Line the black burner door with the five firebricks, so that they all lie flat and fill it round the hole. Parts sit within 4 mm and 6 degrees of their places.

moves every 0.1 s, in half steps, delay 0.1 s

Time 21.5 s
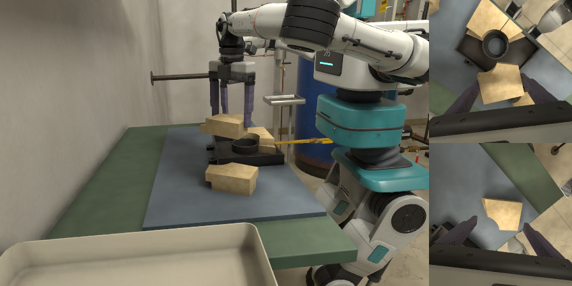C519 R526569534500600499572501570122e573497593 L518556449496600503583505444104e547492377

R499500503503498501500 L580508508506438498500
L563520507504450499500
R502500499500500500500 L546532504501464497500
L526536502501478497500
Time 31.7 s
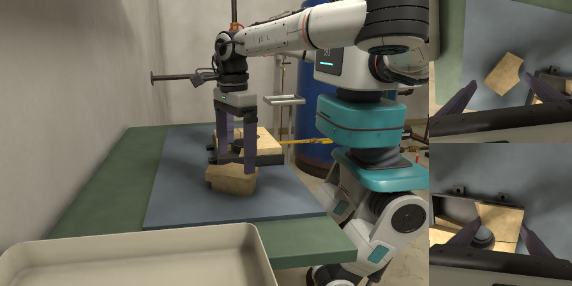C519 R515577481501600500491500600098e541498550 L516569406500600500460500591128e567494351

R500500500500500500511 L500510500
L500520500499498503500
L500530500
L500536500
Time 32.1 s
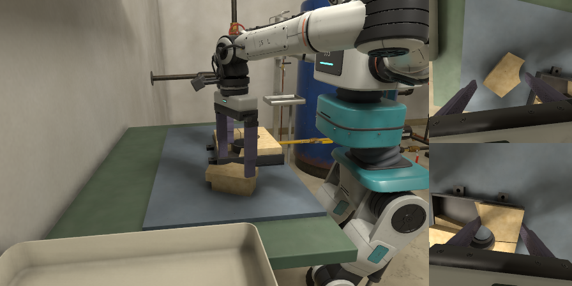C519 R515577481501600500491500600097e541498550 L516572406499600500459500591128e567495351

L500536500
R500498500 L500530500500500500460
R500490500e502488499 L500518500500500500460
R502480499 L500506500500500500460
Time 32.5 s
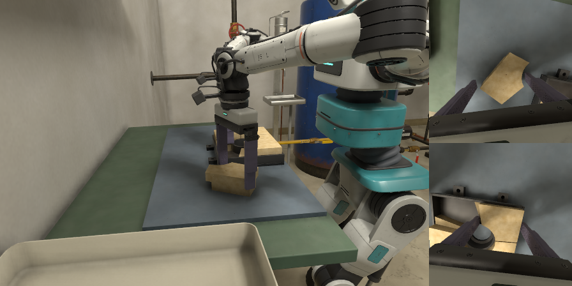C519 R514577481501600500491500600109e541498550 L516579406500600500459500591128e566498351

R502466499
R500452500 L500500500500500500460
R498444501 L500500500500500500490
R500446500 L500500500500500500490
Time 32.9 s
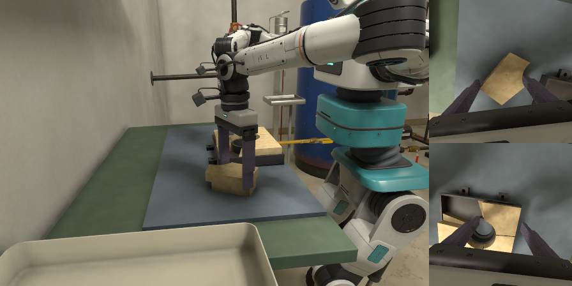C519 R515568481500600500491500600109e542494550 L516579406499600500459500591108e565498351

R500460500e508474498 L500500500500500500490
R500474500e506482498
R500486500
hold
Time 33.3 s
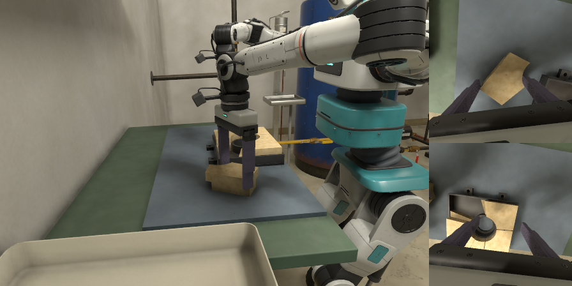C519 R515560481500600500491500600109e543490550 L516579406500600499459500591108e565498351

hold
hold
hold
hold
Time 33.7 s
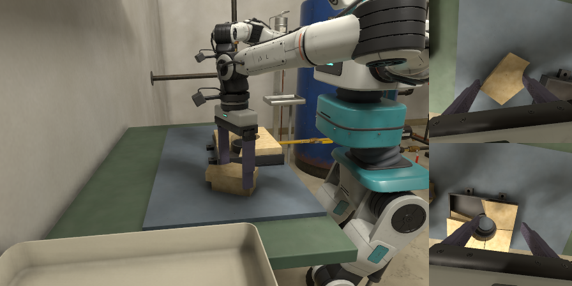C519 R515560481501600500491500600109e543489550 L516579406499600499459500591108e565498351

R501498508501500502519 L500488500
R500494521 L501474502500502500500
R500484540 L499446515503510501500e502474506
R500478557 L497426530502520499500
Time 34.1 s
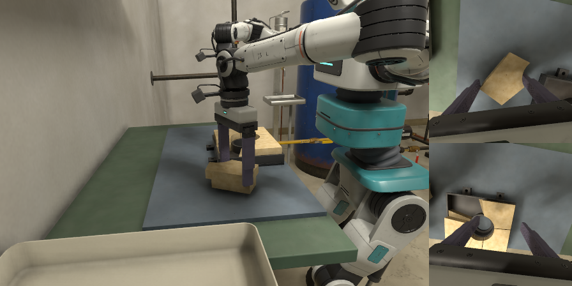C519 R514559484500600500491500600109e544489552 L516576406500600500460500592108e566498351

R500474571 L494412554502538499500
R499472582 L495416575502554499500
R499472576e533492557 L495434594504564501500
R501476563e529492543 L496458604506572500500
